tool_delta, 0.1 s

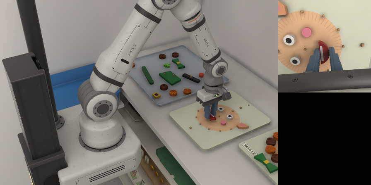R 250 921 1129, 0 100 0, -88 0 -48, 19. Base. Camera 1808, -2 58 81, 100 3 0

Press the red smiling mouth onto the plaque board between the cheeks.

R501498507500500500481 B500500500
